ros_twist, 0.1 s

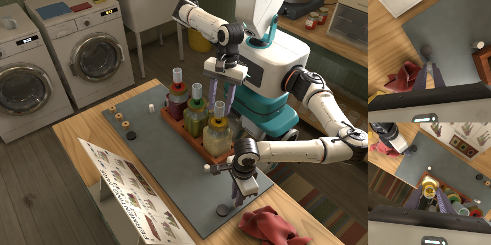R 378 123 1142, 16 7 -98, 39 -92 0, 48. L 477 341 940, -1 0 -100, -34 -94 0, 19. Base. Camera 887 640 1824, -40 -57 -72, -80 60 -3

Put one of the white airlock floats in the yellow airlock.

right_twist: {linear: {x: 0.007, y: -0.042, z: 0.180}, angular: {x: 0.00, y: 0.00, z: 0.00}}
right_gripper: {position: 0.048}
left_twist: {linear: {x: -0.019, y: -0.039, z: 0.224}, angular: {x: 0.00, y: 0.00, z: 0.00}}
left_gripper: {position: 0.000}
cmd_vel: {linear: {x: 0.000, y: 0.000}, angular: {z: 0.00}}
